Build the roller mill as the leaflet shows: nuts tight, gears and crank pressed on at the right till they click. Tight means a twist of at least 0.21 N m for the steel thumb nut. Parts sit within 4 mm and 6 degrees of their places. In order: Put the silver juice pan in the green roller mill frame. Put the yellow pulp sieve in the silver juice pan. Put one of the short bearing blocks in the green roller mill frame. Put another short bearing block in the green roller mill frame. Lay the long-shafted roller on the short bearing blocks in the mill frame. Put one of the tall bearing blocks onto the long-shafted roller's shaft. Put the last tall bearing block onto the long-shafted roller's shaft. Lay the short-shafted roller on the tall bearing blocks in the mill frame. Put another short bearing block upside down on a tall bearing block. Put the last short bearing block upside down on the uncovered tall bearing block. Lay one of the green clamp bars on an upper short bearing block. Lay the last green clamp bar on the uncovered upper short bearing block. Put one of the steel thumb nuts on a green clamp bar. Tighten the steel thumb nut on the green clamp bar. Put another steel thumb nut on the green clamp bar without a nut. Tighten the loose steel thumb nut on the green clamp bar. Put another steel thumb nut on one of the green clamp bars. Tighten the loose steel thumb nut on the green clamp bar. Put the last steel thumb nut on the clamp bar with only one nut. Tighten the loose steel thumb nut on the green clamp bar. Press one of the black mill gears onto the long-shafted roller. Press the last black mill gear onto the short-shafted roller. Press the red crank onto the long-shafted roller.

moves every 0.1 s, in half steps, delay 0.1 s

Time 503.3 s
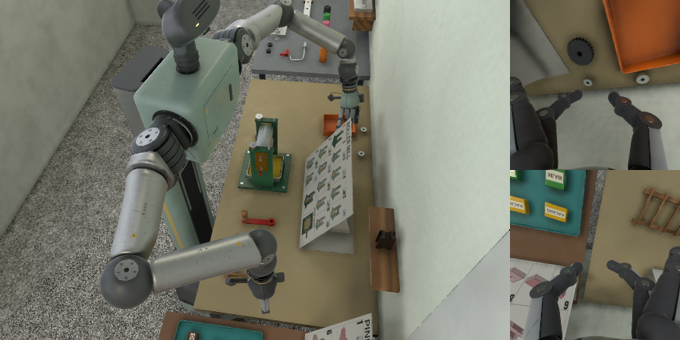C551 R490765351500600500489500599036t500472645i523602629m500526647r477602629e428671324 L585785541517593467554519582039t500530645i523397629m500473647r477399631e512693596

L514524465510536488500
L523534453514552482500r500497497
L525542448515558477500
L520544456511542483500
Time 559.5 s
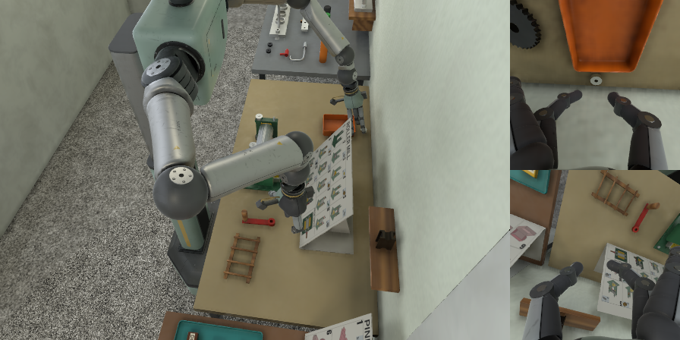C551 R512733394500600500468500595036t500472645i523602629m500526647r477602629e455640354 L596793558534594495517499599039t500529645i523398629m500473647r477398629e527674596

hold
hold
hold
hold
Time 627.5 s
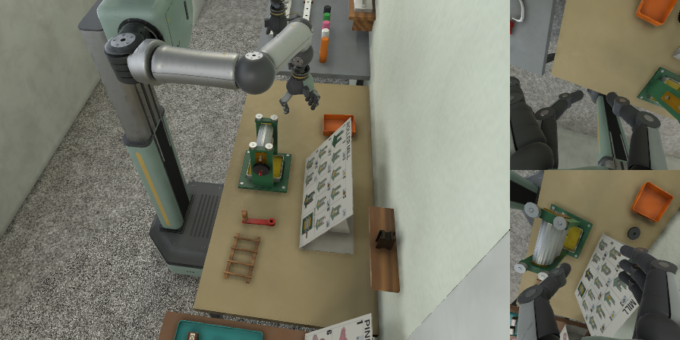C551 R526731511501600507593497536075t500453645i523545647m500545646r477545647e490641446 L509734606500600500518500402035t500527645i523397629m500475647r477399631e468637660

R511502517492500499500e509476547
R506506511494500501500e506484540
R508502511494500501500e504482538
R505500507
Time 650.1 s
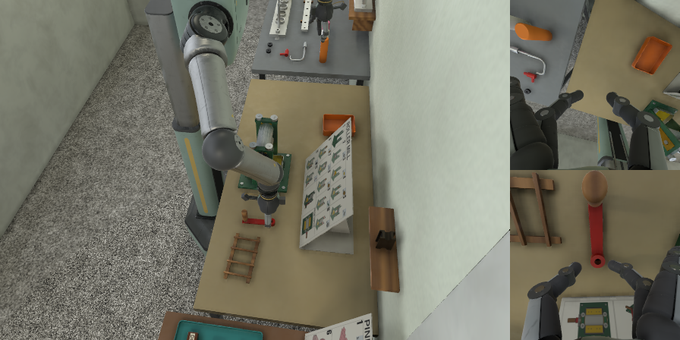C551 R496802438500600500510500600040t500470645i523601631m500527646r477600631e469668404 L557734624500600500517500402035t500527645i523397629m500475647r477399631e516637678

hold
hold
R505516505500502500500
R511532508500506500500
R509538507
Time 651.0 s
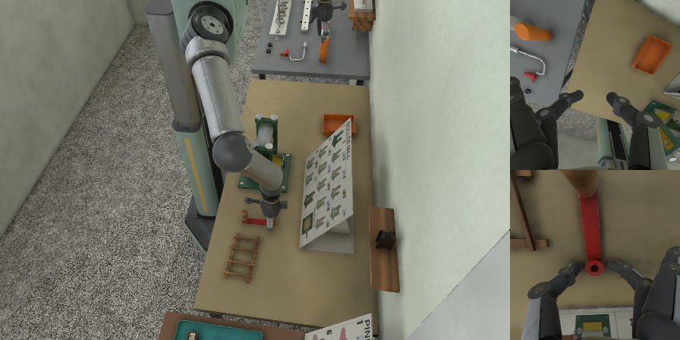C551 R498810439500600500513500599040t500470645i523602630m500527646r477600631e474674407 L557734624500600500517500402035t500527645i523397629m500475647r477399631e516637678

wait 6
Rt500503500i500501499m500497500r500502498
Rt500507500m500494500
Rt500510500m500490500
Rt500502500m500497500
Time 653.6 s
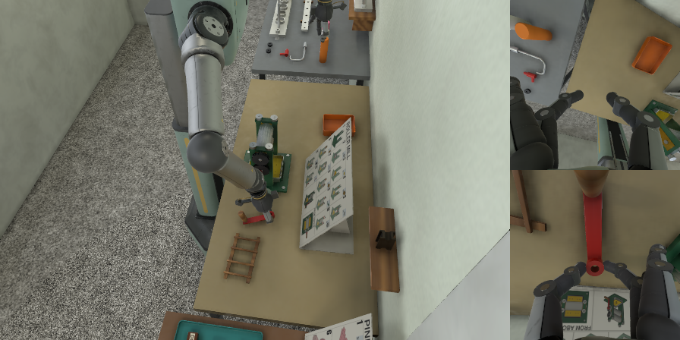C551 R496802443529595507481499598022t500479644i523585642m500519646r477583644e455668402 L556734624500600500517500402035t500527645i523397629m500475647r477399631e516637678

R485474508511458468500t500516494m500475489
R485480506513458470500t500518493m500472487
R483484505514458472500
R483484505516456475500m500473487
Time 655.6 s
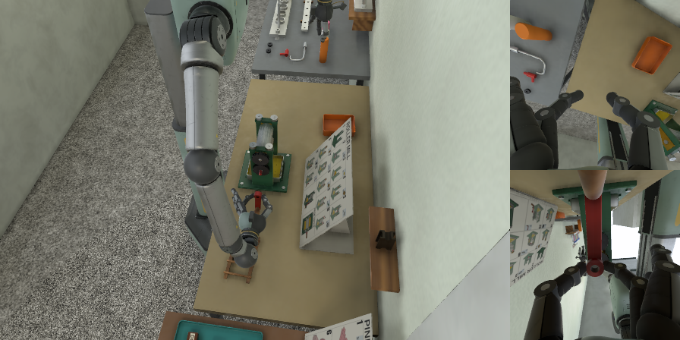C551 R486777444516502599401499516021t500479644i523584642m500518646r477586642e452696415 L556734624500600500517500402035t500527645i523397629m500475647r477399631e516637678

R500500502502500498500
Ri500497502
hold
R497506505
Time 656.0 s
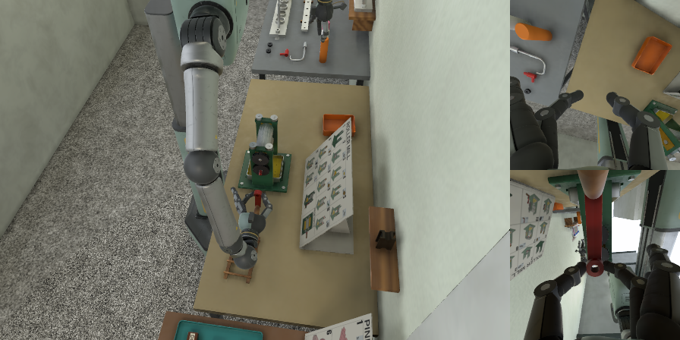C551 R486776444517500599401500517021t500479644i523581644m500518646r477586642e451696415 L556734624500600500517500402035t500527645i523397629m500475647r477399631e516637678

R496514523i500500499
R497522543500498500500
R498522553
R500518553500498498500i500498501
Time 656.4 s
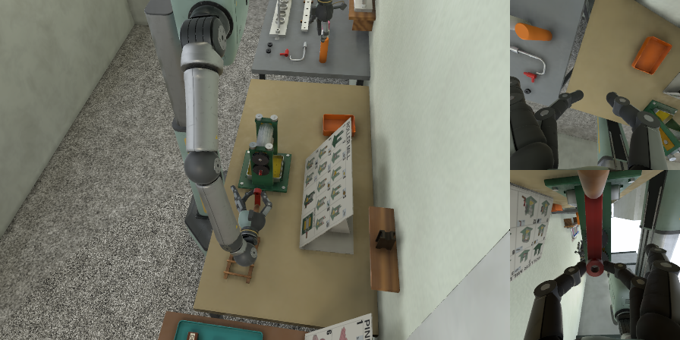C551 R486779450516500599401500516021t500479644i523580644m500518646r477586642e452698416 L556734624500600500517500402035t500527645i523397629m500475647r477399631e516637678

R503510544
R504504538
R503502530
R501502522
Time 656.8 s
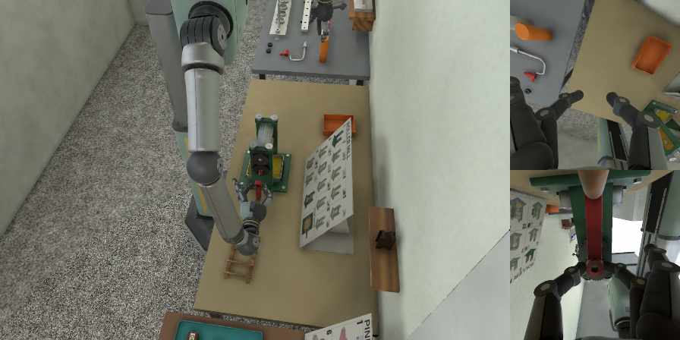C551 R487781459515500599401501515021t500479644i523578645m500518646r477587642e453698416 L557734624500600500517500402035t500527645i523397629m500475647r477399631e516637678

R501502518
R500502514
R499502508
hold
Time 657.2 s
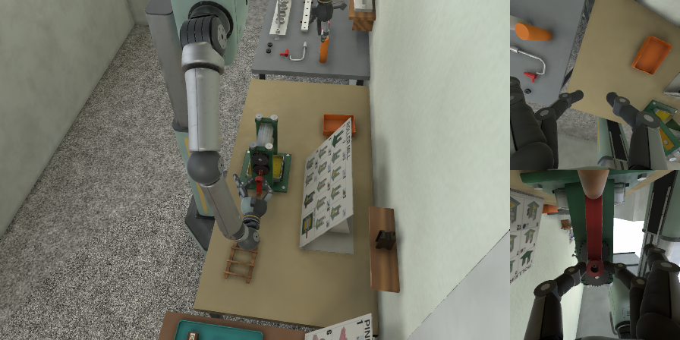C551 R487781463515500599401501515021t500479644i523578645m500518646r477587642e453697416 L557734624500600500517500402035t500527645i523397629m500475647r477399631e516637678

hold
hold
hold
R498504502
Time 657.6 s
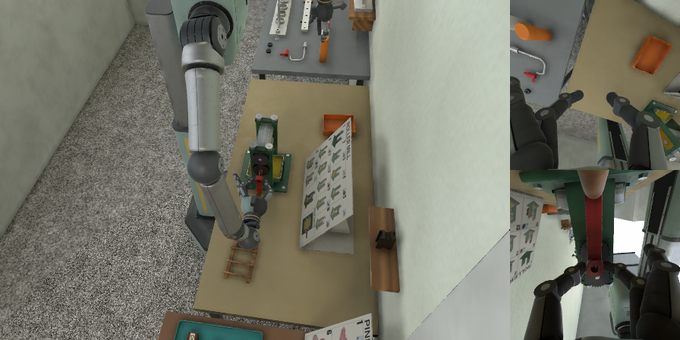C551 R487781463515500599401501515021t500479644i523578645m500518646r477587642e454697416 L556734624500600500517500402035t500527645i523397629m500475647r477399631e516637678

hold
hold
hold
hold
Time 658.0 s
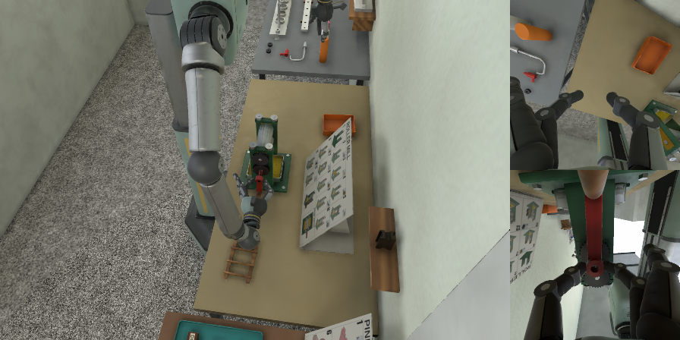C551 R487781463515500599401501515021t500479644i523578645m500518646r477587642e454698416 L557734624500600500517500402035t500527645i523397629m500475647r477399631e516637678

hold
hold
hold
hold
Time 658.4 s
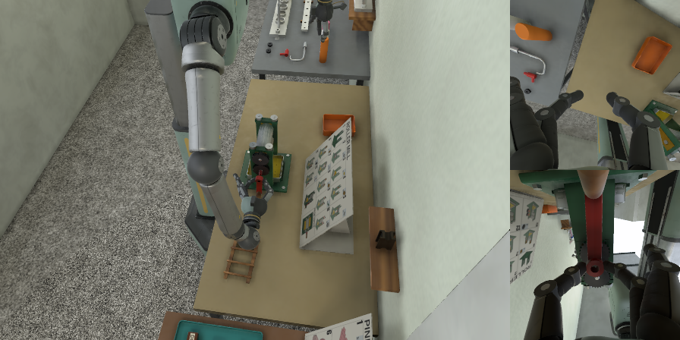C551 R487781463515500599401501515021t500479644i523578645m500518646r477587642e454698416 L557734624500600500517500402035t500527645i523397629m500475647r477399631e516637678

hold
R498502502496500499500
R499502506491498495500
R500504510489496494500
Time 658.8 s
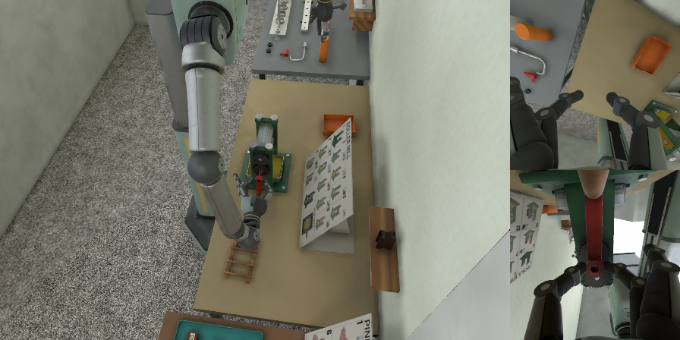C551 R487781463515502599401502515021t500479644i523578645m500518646r477587642e455696415 L556734624500600500517500402035t500527645i523397629m500475647r477399631e516637678

R500504510489498494500
R499502508491498495500
R499502506
R499502508
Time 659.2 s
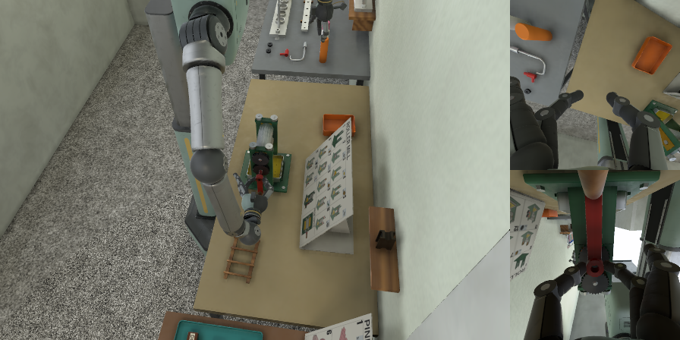C551 R488782465513508599401507513021t500479644i523578645m500518646r477587642e457693413 L557734624500600500517500402035t500527645i523397629m500475647r477399631e516637678

R500500510
R500500510
R500502510
R500502512
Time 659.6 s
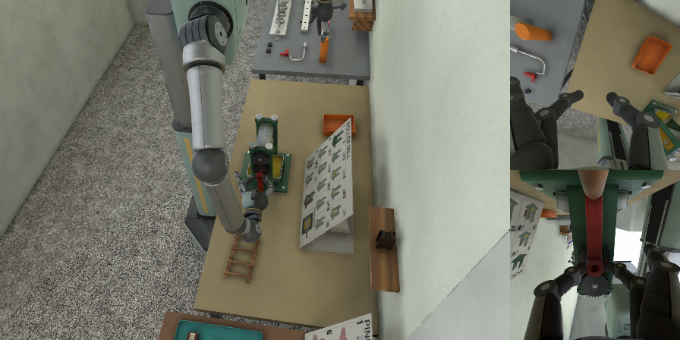C551 R488782467513508599401507513021t500479644i523578645m500518646r477587642e458692413 L557734624500600500517500402035t500527645i523397629m500475647r477399631e516637678

R500502514
R500502512
R500502512
R500502512
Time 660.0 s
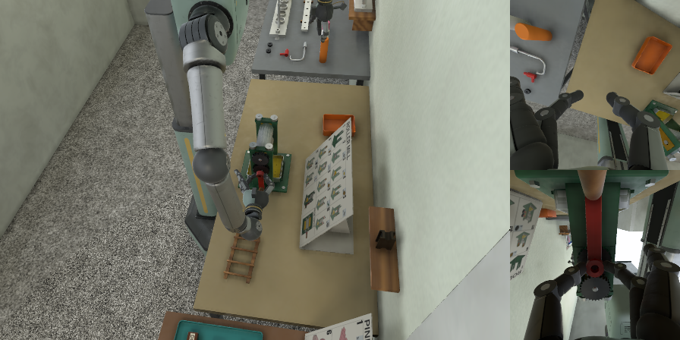C551 R488782470513508599401507513021t500479644i523578645m500518646r477587642e459692413 L557734624500600500517500402035t500527645i523397629m500475647r477399631e516637678

R500502514
R500502512
hold
R498502500
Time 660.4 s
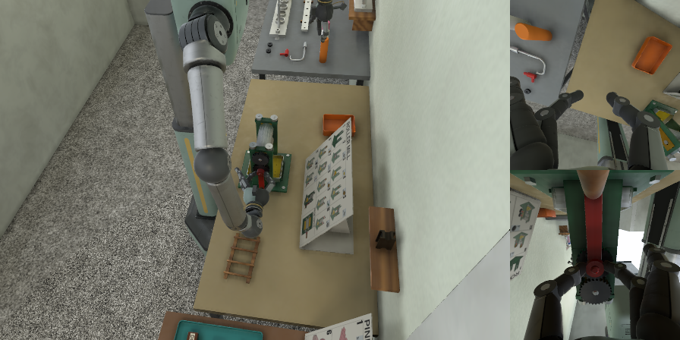C551 R489782472513508599401507513021t500479644i523578645m500518646r477587642e459692413 L556734624500600500517500402035t500527645i523397629m500475647r477399631e516637678

hold
hold
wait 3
R495504497
R495504493
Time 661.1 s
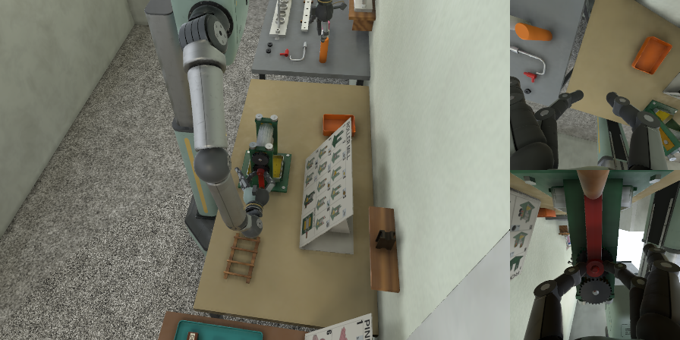C551 R489782471513508599401507513021t500479644i523578645m500518646r477587642e459692413 L557734624500600500517500402035t500527645i523397629m500475647r477399631e516637678

hold
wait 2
R498502498
hold
R498502498
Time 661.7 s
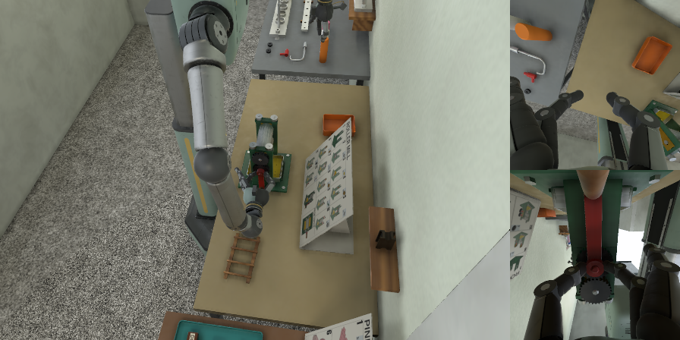C551 R489781471513508599401507513021t500479644i523578645m500518646r477587642e459692413 L557734624500600500517500402035t500527645i523397629m500475647r477399631e516637678

hold
Rt500511496m500483494r500501499
R497504494t500502499m500497499r500501500
R495504493t500499500m500501500
Rr500501499
R497502496t500500499m500501500
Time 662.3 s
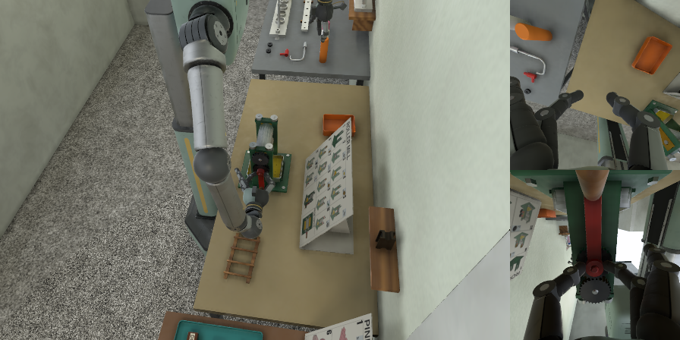C551 R488782471513508599401507513025t500477645i523578645m500519646r477586642e459692413 L557734624500600500517500402035t500527645i523397629m500475647r477399631e516637678

Rt500500499m500501500r500499501
Rt500497500m500504500r500498502
Rt500495500i500511494m500505500r500507495
Rt500495500i500514492m500505500r500509494
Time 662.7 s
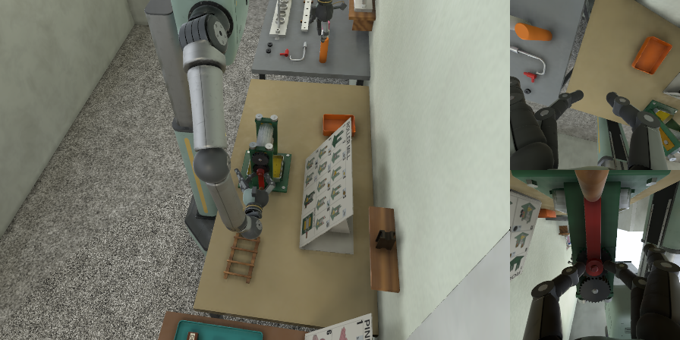C551 R488782470513508599401506513030t500475644i523580644m500522646r477586642e459692413 L557734624500600500517500402035t500527645i523397629m500475647r477399631e516637678

Rt500497500i500517490
Rt500499500i500513491r500509493
Ri500511492
Rr500507494
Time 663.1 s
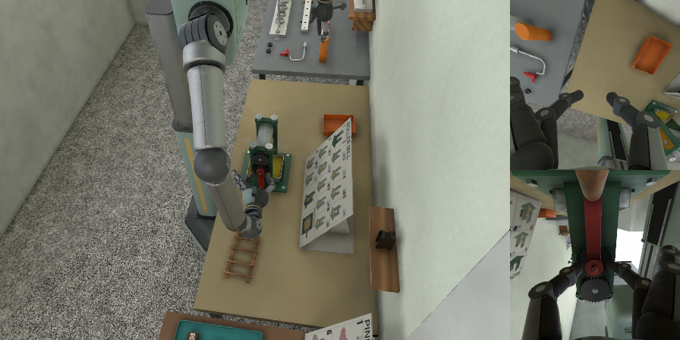C551 R488782470513508599401507513036t500472644i523598633m500525646r477596635e459692413 L557734624500600500517500402035t500527645i523397629m500475647r477399631e516637678

Ri500504496r500507494
Ri500502498r500504496
Rr500502498
Rr500501499
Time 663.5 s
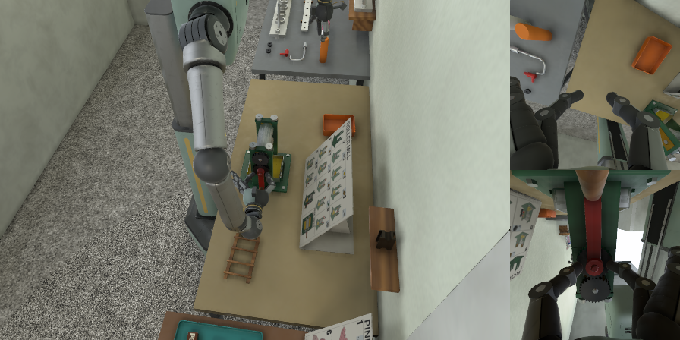C551 R488782470513508599401507513036t500472644i523602629m500525646r477602630e459692413 L557734624500600500517500402035t500527645i523397629m500475647r477399631e516637678

hold
hold
R495498481t500497500m500504500
R491492459t500493500m500508500
R488484439t500490500m500510500
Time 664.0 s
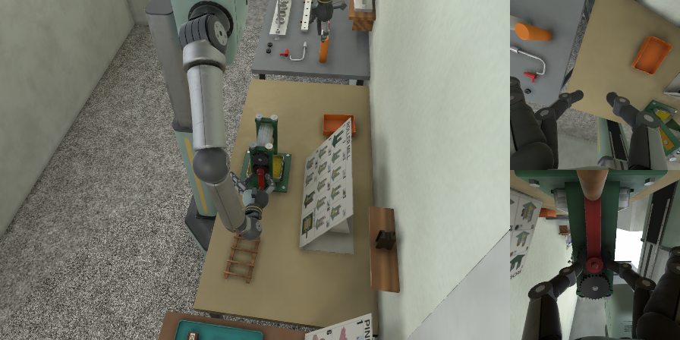C551 R488781466513508599401507513041t500470644i523602629m500529646r477603629e458691412 L557734624500600500517500402035t500527645i523397629m500475647r477399631e516637678

R487472431t500490500m500509500
R485454431
R489438441
R490432449
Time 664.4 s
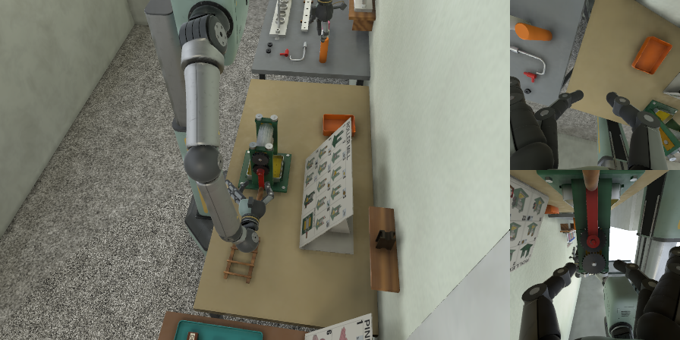C551 R485771451513509599401507513058t500461644i523602629m500537646r477603629e453682407 L556734624500600500517500402035t500527645i523397629m500475647r477399631e516637678

R491438457
R493450467
R494466477
R496484488
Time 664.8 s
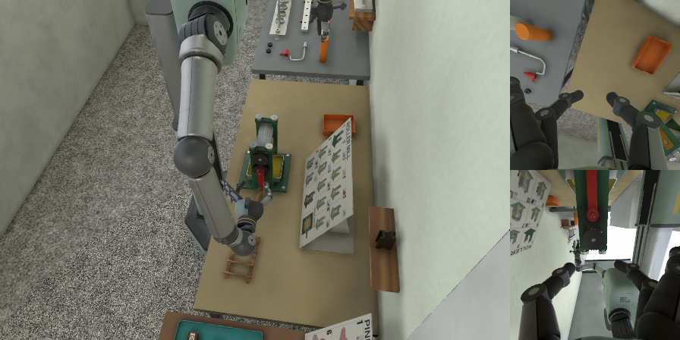C551 R484759444513509599401507513059t500460644i523602629m500537646r477603629e450672404 L556734624500600500517500402035t500527645i523397629m500475647r477399631e516637678

hold
hold
R498502502
hold
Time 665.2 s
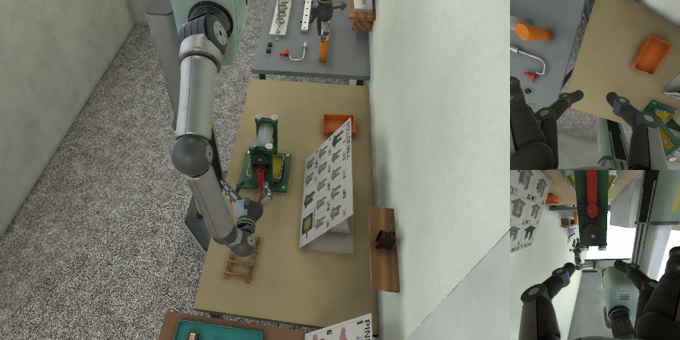C551 R484758443513508599401507513059t500460644i523602629m500537646r477603629e450672404 L557734624500600500517500402035t500527645i523397629m500475647r477399631e516637678

R498502500
hold
hold
hold
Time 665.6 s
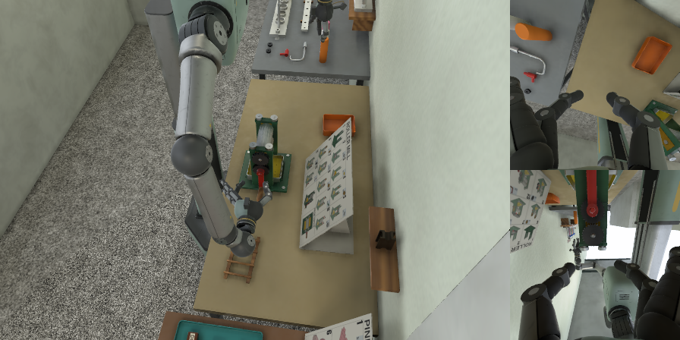C551 R483758443513508599401507513059t500460644i523602629m500537646r477603629e450672404 L556734624500600500517500402035t500527645i523397629m500475647r477399631e516637678

done
